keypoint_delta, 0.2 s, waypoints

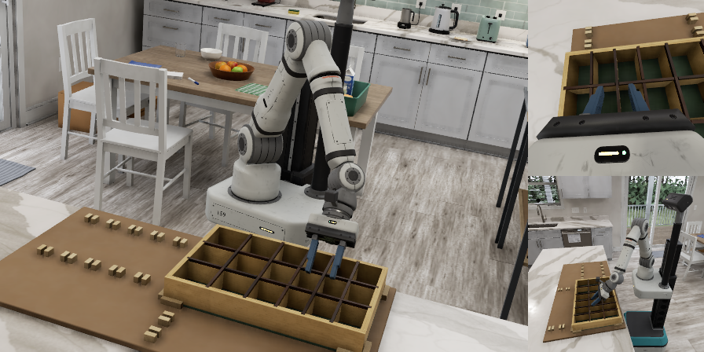R 203 721 1262, -22 72 -66, -94 2 33, 44. Base. Camera 835, 4 38 93, 99 -11 0

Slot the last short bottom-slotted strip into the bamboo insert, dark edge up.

R502464495520487485490495495 B500500500
